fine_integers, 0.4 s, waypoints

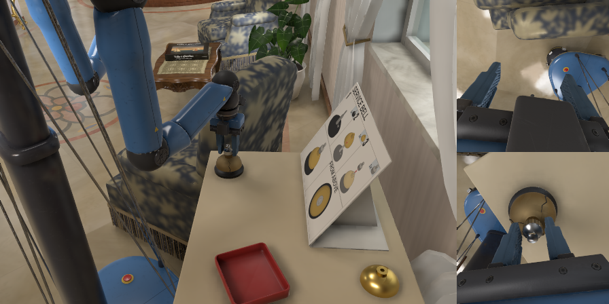R 389 -152 79, 0 0 -100, 47 -88 0, 37. L 384 485 134, 0 0 -100, 0 -100 0, 94. Base. Camera -293 -934 738, 55 63 -54, 74 -67 -4
38916,-15206,7867,-30438,-7671,11,3655,38375,48486,13384,31415,0,-5,9400,0,0,0

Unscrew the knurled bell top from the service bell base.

38908,-15242,7851,-30436,-7674,14,0,38377,48484,13382,31416,0,-3,9400,-1,2,2
